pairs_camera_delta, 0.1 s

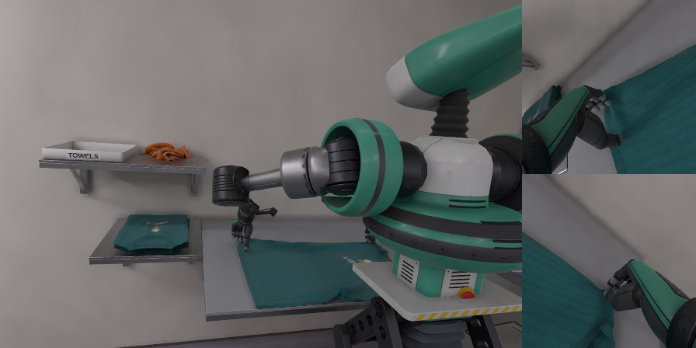R 495 305 1296, -12 93 36, -20 -37 90, 0, tips 13 45 122, 16 58 126, 4 57 125, -12 51 122, -28 53 109. L -68 288 1178, -8 98 19, 21 20 -96, 63, tips 15 -9 125, 21 -85 125, 4 -88 125, -13 -88 122, -28 -91 109. Base. Camera 1354, 9 -98 -19

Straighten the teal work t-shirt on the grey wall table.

R: position x=+0 y=+0 z=+0 thumb thumb_x=+6 thumb_y=+25 thumb_z=-13 index index_x=+3 index_y=-20 index_z=-8 middle middle_x=+1 middle_y=-8 middle_z=-4 ring ring_x=+0 ring_y=+0 ring_z=+0 little little_x=+0 little_y=+0 little_z=+0 | L: position x=+0 y=+7 z=+3 rotation rx=+0.3 ry=+0.0 rz=+0.0 grip=+4 thumb thumb_x=+0 thumb_y=+3 thumb_z=+0 index index_x=+0 index_y=-2 index_z=+0 middle middle_x=+0 middle_y=+0 middle_z=+0 ring ring_x=+0 ring_y=+1 ring_z=+0 little little_x=+0 little_y=+1 little_z=+1 | base forward=+0 left=+0 turn_left=+0.0
